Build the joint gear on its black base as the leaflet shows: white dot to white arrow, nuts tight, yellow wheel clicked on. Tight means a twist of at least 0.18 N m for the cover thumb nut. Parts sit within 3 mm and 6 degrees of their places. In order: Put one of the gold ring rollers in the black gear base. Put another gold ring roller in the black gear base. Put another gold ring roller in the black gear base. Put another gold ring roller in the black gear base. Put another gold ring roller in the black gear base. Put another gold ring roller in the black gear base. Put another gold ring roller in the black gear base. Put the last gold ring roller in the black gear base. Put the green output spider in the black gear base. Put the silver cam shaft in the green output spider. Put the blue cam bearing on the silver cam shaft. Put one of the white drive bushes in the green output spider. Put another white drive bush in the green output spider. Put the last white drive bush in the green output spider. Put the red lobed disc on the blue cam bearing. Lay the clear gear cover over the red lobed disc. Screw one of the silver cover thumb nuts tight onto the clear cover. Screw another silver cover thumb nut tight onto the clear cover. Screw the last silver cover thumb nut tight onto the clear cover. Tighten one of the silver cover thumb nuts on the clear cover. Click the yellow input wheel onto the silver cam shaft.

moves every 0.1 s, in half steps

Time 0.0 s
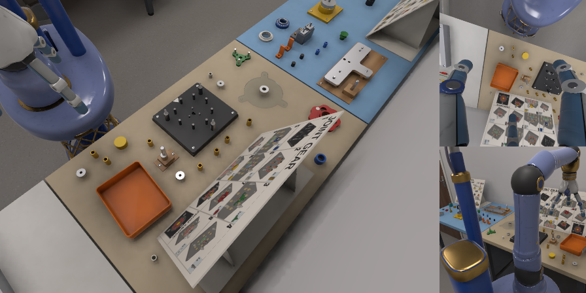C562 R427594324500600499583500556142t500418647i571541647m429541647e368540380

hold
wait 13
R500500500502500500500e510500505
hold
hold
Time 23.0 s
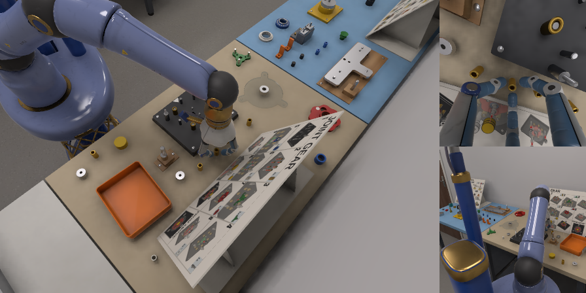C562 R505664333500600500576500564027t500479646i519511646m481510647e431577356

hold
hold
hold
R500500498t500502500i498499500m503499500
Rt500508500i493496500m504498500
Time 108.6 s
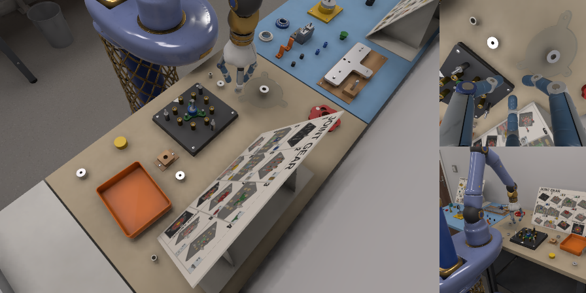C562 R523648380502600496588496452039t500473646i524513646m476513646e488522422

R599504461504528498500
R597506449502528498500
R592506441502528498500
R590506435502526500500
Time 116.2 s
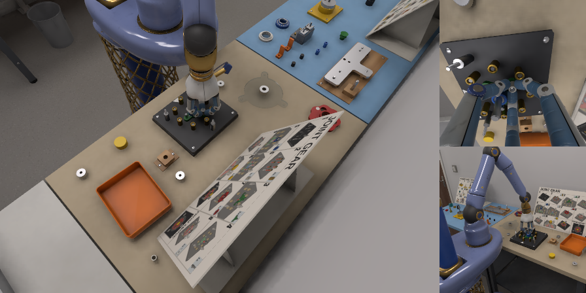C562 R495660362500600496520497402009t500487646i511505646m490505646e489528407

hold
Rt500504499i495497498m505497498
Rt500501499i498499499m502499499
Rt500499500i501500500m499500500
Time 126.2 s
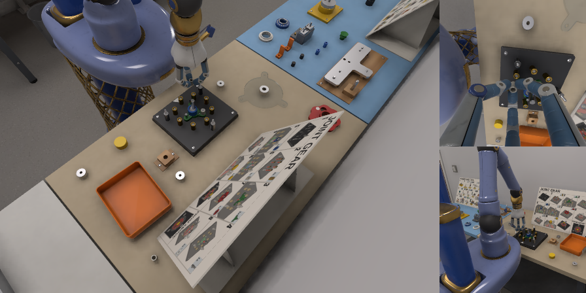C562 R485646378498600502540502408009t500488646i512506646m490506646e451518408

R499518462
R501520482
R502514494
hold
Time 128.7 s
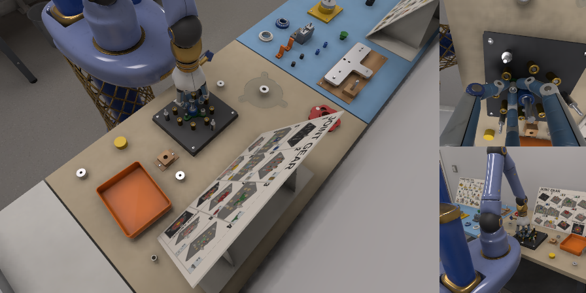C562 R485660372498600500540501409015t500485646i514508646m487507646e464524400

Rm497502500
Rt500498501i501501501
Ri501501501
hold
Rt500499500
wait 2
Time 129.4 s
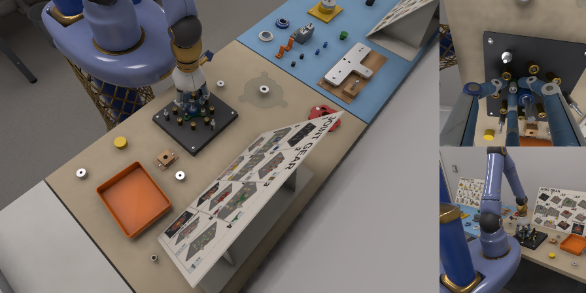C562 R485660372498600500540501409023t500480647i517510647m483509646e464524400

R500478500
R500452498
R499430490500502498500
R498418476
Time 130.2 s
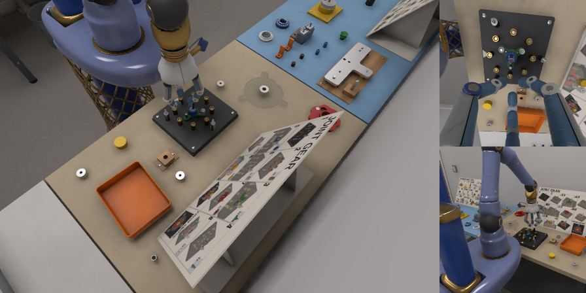C562 R481638354502600499537498407023t500480647i517510647m484509646e449518404

R468498394498504496500
R468506394
R467512396500504496500
R467516396500504494500
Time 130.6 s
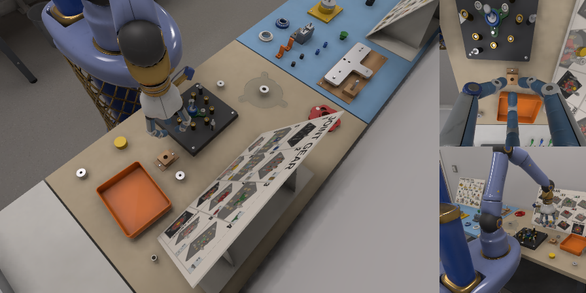C562 R475639334504600499535498406023t500480647i517510647m484509646e454522392

R465518396498504494500
R467518396498504496500e517538431
R469518398500504496500e513544427
R469520396500504496500e505548423
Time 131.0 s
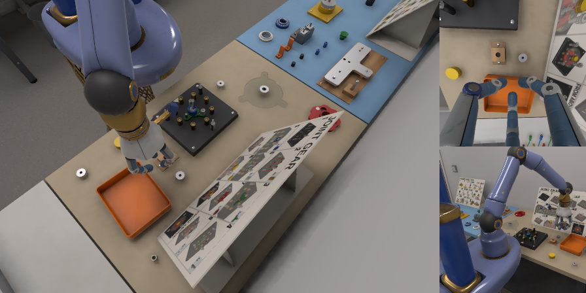C562 R468643309507600500532497405023t500480647i517510647m484509646e457531376

R469520396500504496500e496554422
R473520396500504496500e492560422
R476522393502504496500e488568421
R480522393502504496500e486578421
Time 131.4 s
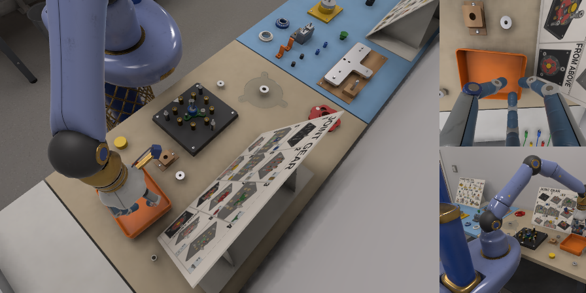C562 R462647287509600502530499404023t500480647i517510647m483509646e456544359

R488524393502504496500
R498524394502504496500
R517524403500504496500
R534522419500504496500
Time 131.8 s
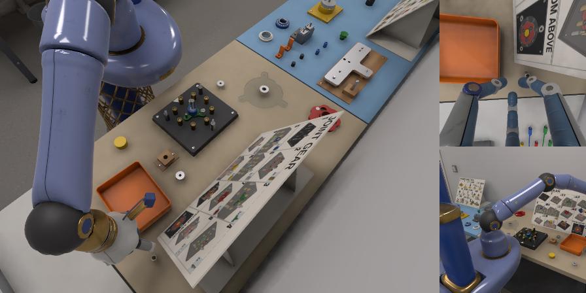C562 R463652266511599504527501404023t500480647i517510647m483509646e452566343

R542520449
R538520473
R525512490
hold
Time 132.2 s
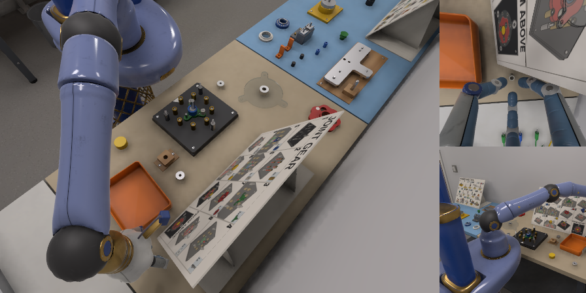C562 R469656261512599504526501404023t500480647i517510647m483509646e450580338

hold
hold
hold
R502514502502500500500t500499500i501500500m499501501
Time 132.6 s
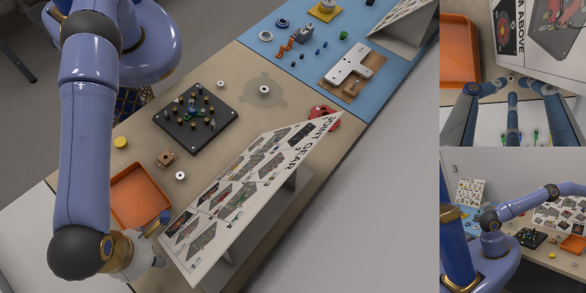C562 R469656261512599503526500404023t500480647i517510647m483509646e451580338

R502530502
R502540502
R500540502
R500534502
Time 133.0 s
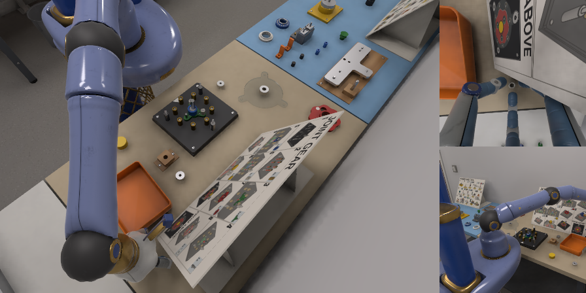C562 R470664261512599504526501404025t500479647i517510647m483510647e451584337

R500528500
R500516500500502500500
hold
Rm499501500
hold
Rt500503500i497498500m503499500
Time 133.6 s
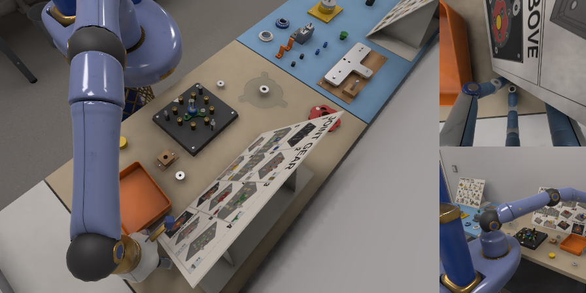C562 R470667261512599504526501403025t500479647i517510647m483510646e451586337

Rt500505500i495497500m504498500
Rt500505500
Rt500505500i495497500m504497500
Rt500505500i496498500m504497500
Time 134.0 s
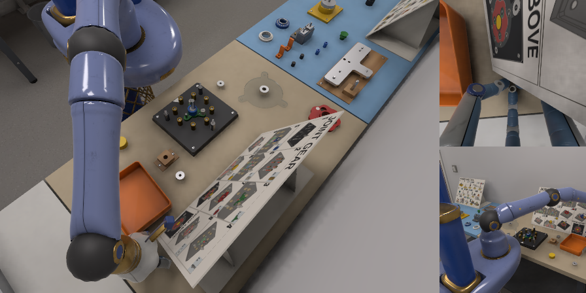C562 R470667261512599504526501403013t500486647i512507647m487507647e451586337

Rt500502499i497499499m502499499
Rt500504497i493496496m506497496
Rt500506497i491495495m508495495
hold
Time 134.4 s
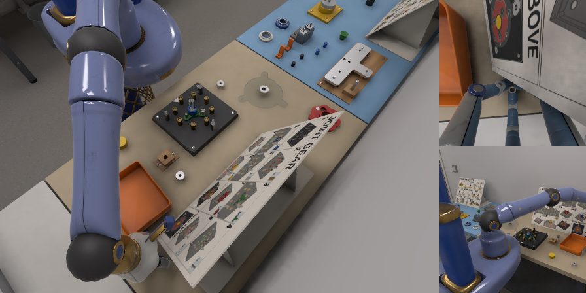C562 R470667261512599504526501403009t500487646i510506646m489506646e451586337

Ri493496496
hold
hold
R490482503
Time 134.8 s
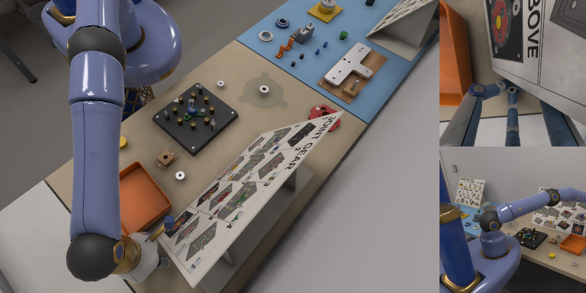C562 R470667261512599504526501403009t500487646i510505646m489506646e451586337

R476464506
R457452521
R449452542
R471456570500500502500
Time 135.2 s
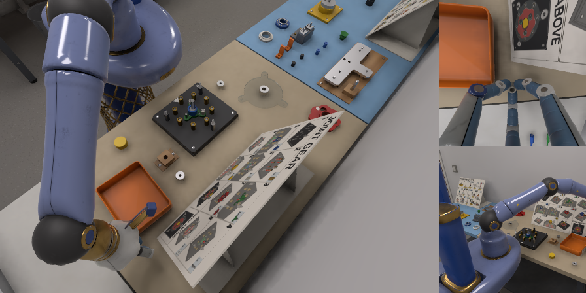C562 R462658265513599504526500403009t500487646i510505646m489506646e450571340

R499464594
R520474605e537402570
R528482606e535418570
R534486606502500504500e527430568
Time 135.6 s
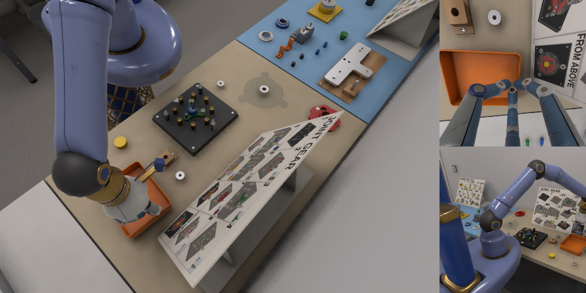C562 R465652289512599503525500403009t500487646i510505646m489506646e456549354

R536488606e521438569
R534490606
R534490606502500502500
R532490606
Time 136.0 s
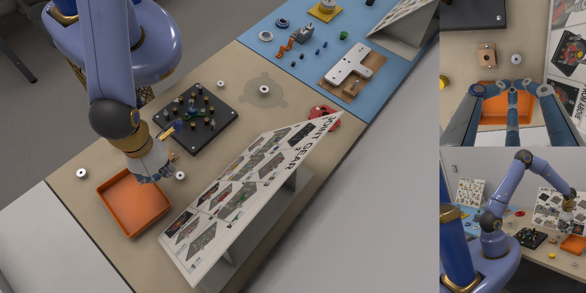C562 R472650311511599503525500403009t500487646i510505646m489506646e459537369

R532492606502500502500
R530492606
R528492606502500504500
R524492607
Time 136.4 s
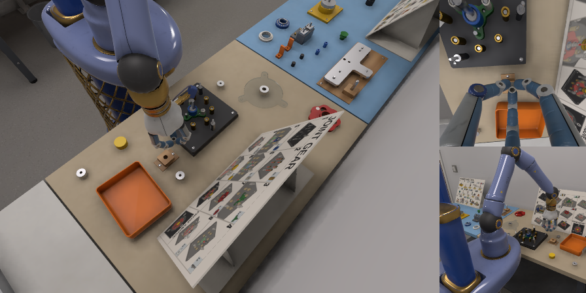C562 R478649334510599503525500403009t500487646i510505646m489506646e458527383

R522494605t500506497m506496497
R519496599
R517496591500500502500
R511500571
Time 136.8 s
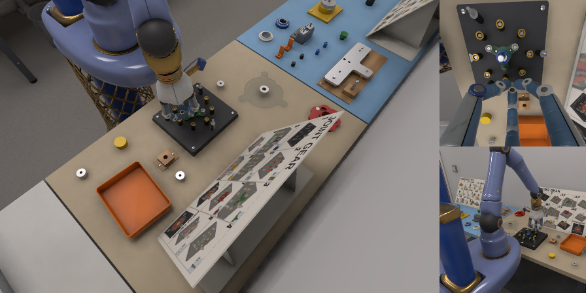C562 R482648354509600502525500403009t500488646i510505646m489506646e455521396

R508504550
R504506526
R503508508
hold
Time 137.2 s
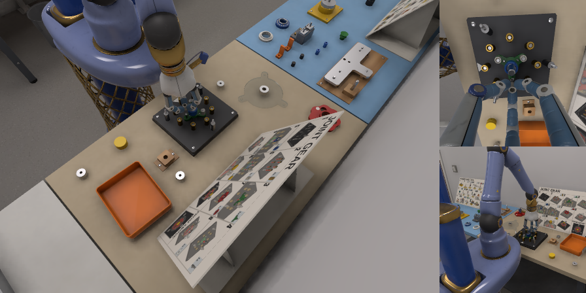C562 R482649359509600503525500403009t500488646i510505646m489506646e454521398

hold
hold
R500512500498500504500
R502524500497500508500
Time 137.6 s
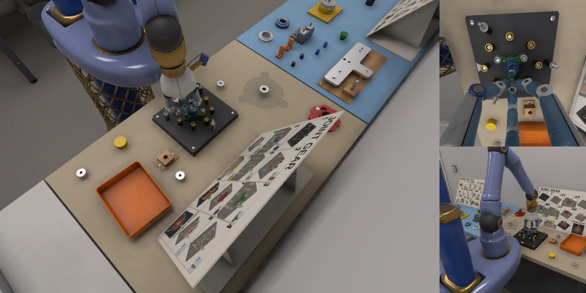C562 R482651359507600502525500403009t500488646i510505646m489506646e456521398

R502526500
R500522500498500502500
R498518500
R500514500
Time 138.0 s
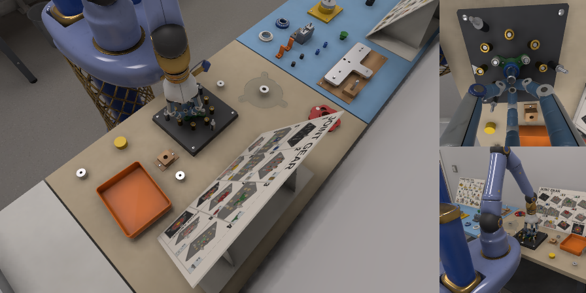C562 R482656359505600501525500403009t500488646i510505646m489506646e460524396

R500508500
hold
hold
hold
Rt500503499i497498499m504498499
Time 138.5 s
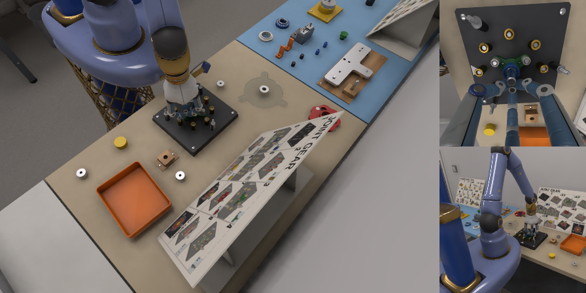C562 R482657359505600501525500403009t500488646i510505646m488506646e461524395

Rt500499500i499500500m501500500
Ri501500500m499500500
Rt500498500i501501500m498501500
Ri502501499m498501499
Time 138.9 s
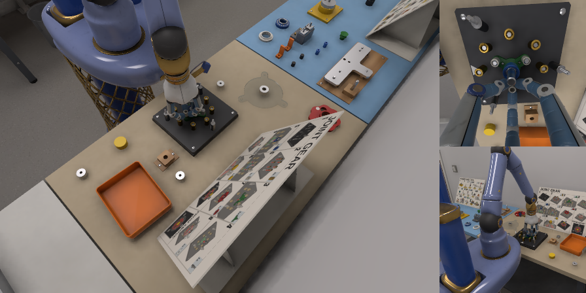C562 R482657359505600501525500403012t500485646i512506647m487507646e461524395

Rt500497500i502502500m497502500
Rt500497500i503502500m496502500
hold
R500500500
Rm497502501
Rm497502501
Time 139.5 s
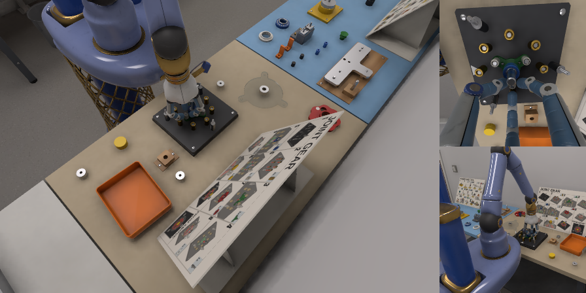C562 R483657359505600501525500403018t500482646i514508646m485508645e461524395

hold
Rm496502501
hold
Rm496503502
R500496500
R500480500
R500462500
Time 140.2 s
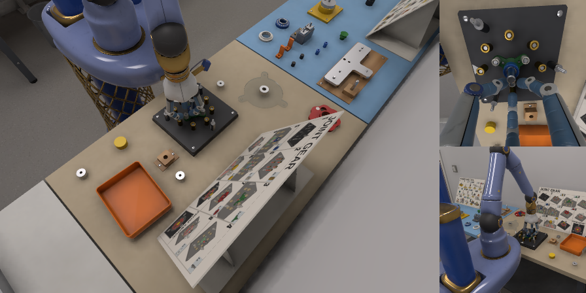C562 R483654359505600501525500403021t500482646i515508646m481511647e460523396

R500448500t500499500i502501500m501500500
R500442500
R500450500t500499500i502501500
R500462500t500499500m501499500
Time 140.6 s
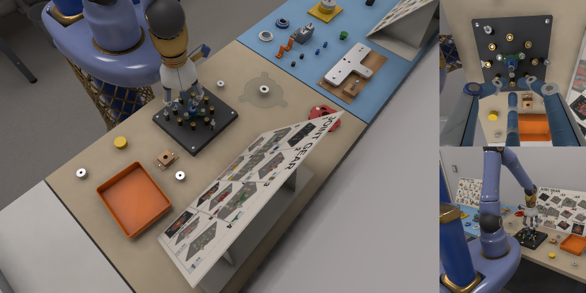C562 R482643359505600501525500403023t500481646i516509646m482510647e452519403

R500480500500500502500
hold
hold
hold
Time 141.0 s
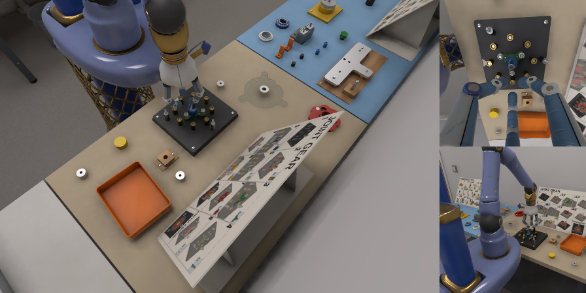C562 R482641359504600501525500403023t500481646i517510646m483510647e450518404

B500503500
B500512500
B500523500
B500533500
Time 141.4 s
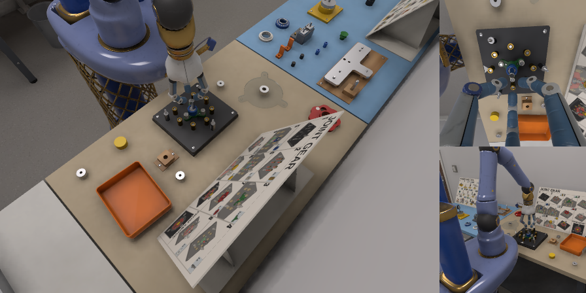C562 R487641364504600501525500403023t500481646i517510646m483510647e453518407

B500539500
B500543500
B500543500
B500539500
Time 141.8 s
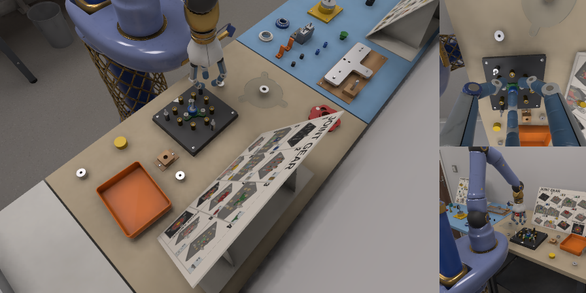C562 R499641377504600501525500403023t500481646i517510646m483510647e465518420

B500531500
B500521500
hold
hold
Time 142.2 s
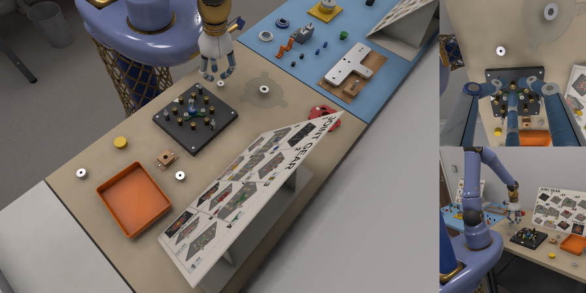C562 R504641382504600501525500403023t500481646i517510646m483510647e471518427

hold
R522494496500496500500t500494500i505503500m495503500
R548488493500492500500t500488500i510506500m490506500
R571492485500486502500t500487500i511507500m489506500
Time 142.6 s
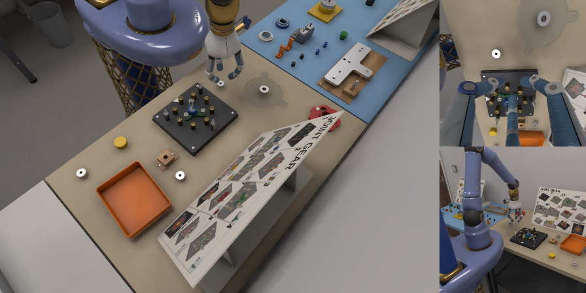C562 R510640381504600501529500404038t500472646i523513646m477513647e473519427

R591500481498482500500t500492500
R605508480498478500500i504502500
R609510480500474500500
R609512478500470500500
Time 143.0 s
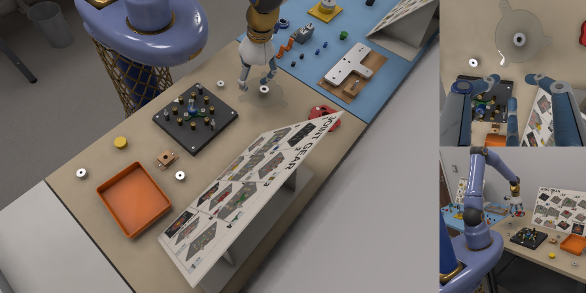C562 R532641377502600501545500411050t500467646i528516646m471516647e487525423

R611514478498470500500
R611516478498470498500
R611516478500468498500
R609518478500468498500
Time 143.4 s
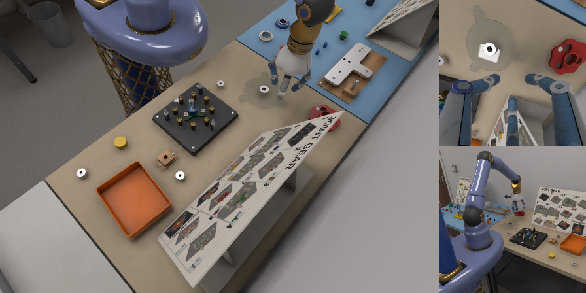C562 R556644373501600501564500423050t500467646i528516646m471516647e502537418

R609520478498470498500
R611522478498472498500
R609524476498474500500
R603526479500476498500
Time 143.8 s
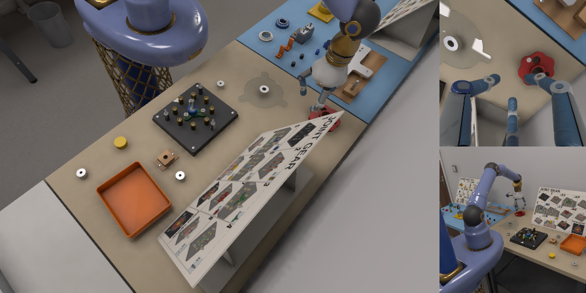C562 R579649368499600500578501438050t500467646i528516646m471516647e515555411

R593528479500480498500
R569528483500486498500
R547526489498490498500
R524514494
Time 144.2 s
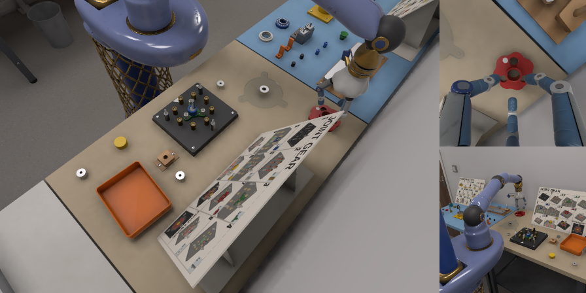C562 R592654366499600500584501446050t500467646i528516646m471516647e522577405

hold
R502500498
hold
hold
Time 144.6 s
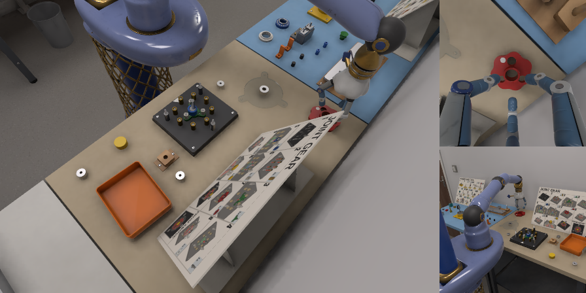C562 R592655365500600500584500446050t500467646i528516646m471516647e523578405

R498514502
R496528504
R498536504
R498536504
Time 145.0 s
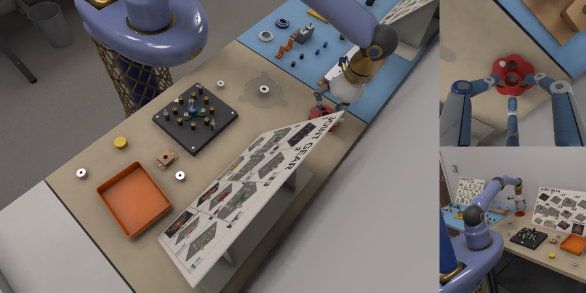C562 R592659366500600500584500446050t500467646i528516646m471516647e523579405

R498534502
R500528502
R500516500
hold
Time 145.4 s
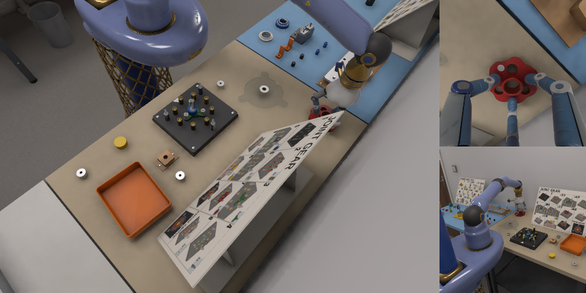C562 R592665366500600500584500446050t500467646i529516646m471516646e524582405

R500504500502500500500m500501500
hold
hold
Rt500502500i498499500m502500500
Rt500508500i496498500m507497500
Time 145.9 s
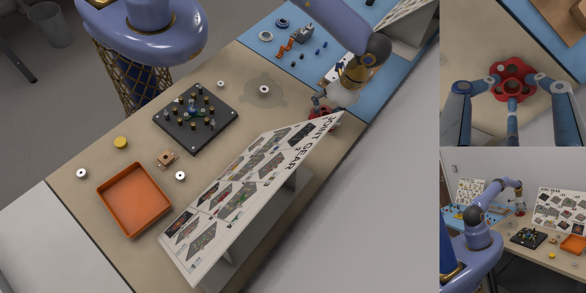C562 R592665366500600500584500446049t500467646i528516646m471516646e524582405

Rt500504500m508496500
Rt500504500i496498500m504499500
Rt500499500i496498500m503498500
R498502500
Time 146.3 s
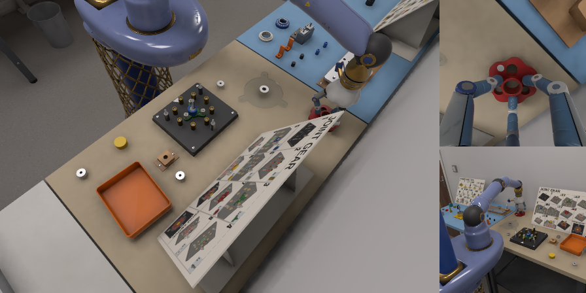C562 R592665366500600500584500446038t500472647i523514646m477513646e524582405

Ri496498500
Rt500508498i492495497m508496497
Rt500517494i483490492m517490492
Rt500522490i476486485m525486485
Rt500520491m524486486
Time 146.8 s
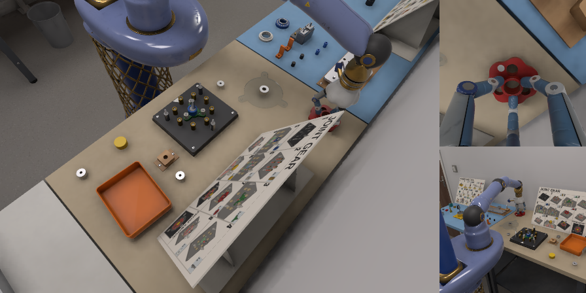C562 R592665366500600500584500446032t500475646i520513645m480513645e524582405

R498498500m523485486
R490484501500498500500i478486487m522485487
R476468500
R448458500500496498500
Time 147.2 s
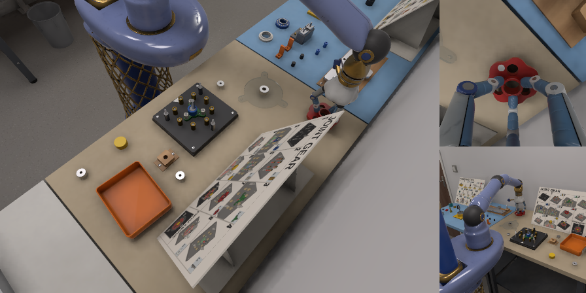C562 R590662366500600500585500447032t500475646i519513645m480512645e523576406

R422460500500494500500e465392521
R404462501500492500500
R398464499500490502500
R396466499500490502500
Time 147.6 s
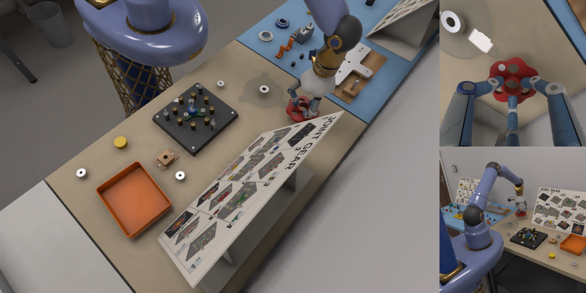C562 R571655366501600500588499452032t500475646i519513645m480511645e513554409

R396468497500490502500i479484487m523487487
R396470499500490502500
R394470500500488504500
R394472498500488504500
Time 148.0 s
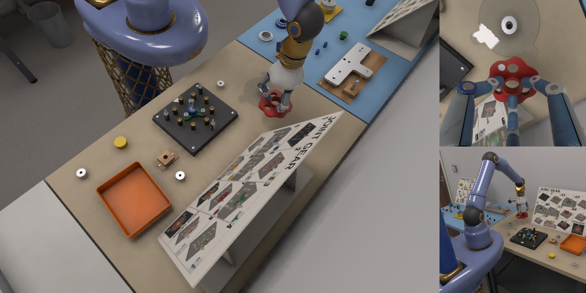C562 R549649366501600500591499459032t500475646i520513645m481512645e500538411

R394474498500488502500
R394474498502488502500
R396474497502488502500
R396476497500488502500
